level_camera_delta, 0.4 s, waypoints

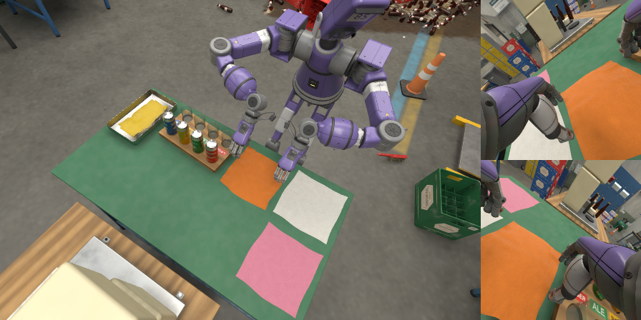R 69 931 636, -1 100 -1, -54 -1 -84, 64, tips 15 7 124, 21 86 125, 4 86 125, -12 86 122. L 235 930 529, 0 100 -1, 53 1 84, 63, tips 15 -8 125, 21 -86 125, 4 -86 126, -13 -86 122. Base. Camera 1035, 5 85 53, 100 -6 0

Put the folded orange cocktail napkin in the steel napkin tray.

R491588483500500500501t500500500i500500500m499500500r500500500 L488589485500500500499t500500500i500500500m500500499r500500500 B500500500
